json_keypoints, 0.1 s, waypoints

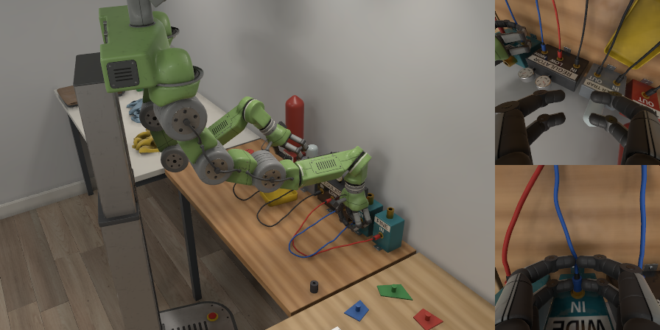R 611 -135 41, 2 1 -100, -25 97 1, 0, tips 19 -10 129, 18 6 129, -18 12 129, -18 -13 129. L 513 120 192, 64 -11 -76, -34 85 -41, 33, tips 18 25 131, 18 -24 131, -18 -25 131, -18 25 131. Base. Camera -23 -1318 1061, 20 84 -51, 96 -26 -5
{"right": {"points": [608.6, -136.0, 160.9, 613.3, -144.5, 40.9, 608.3, -124.9, 41.0], "thumb": [18.9, -9.8, 129.3], "index": [18.4, 6.5, 128.8], "middle": [-18.4, 11.7, 129.3], "ring": [-18.4, -13.0, 129.4]}, "left": {"points": [436.9, 133.3, 283.6, 504.4, 142.6, 181.3, 522.6, 97.8, 202.9], "thumb": [18.1, 24.5, 130.6], "index": [18.4, -24.5, 130.6], "middle": [-18.4, -24.8, 130.8], "ring": [-18.4, 25.0, 130.8]}, "base": [0.0, 0.0, 0.000]}

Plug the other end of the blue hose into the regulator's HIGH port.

{"right": {"points": [605.5, -136.6, 161.2, 614.7, -162.6, 41.0, 600.8, -108.1, 41.4], "thumb": [18.4, -27.0, 131.8], "index": [18.4, 27.2, 130.6], "middle": [-18.4, 27.0, 130.3], "ring": [-18.4, -26.7, 130.4]}, "left": {"points": [436.9, 133.2, 284.6, 503.5, 142.7, 181.8, 521.8, 97.3, 203.3], "thumb": [18.1, 25.2, 131.2], "index": [18.4, -24.4, 130.7], "middle": [-18.4, -25.3, 130.8], "ring": [-18.4, 25.0, 130.9]}, "base": [0.4, 0.1, 0.001]}
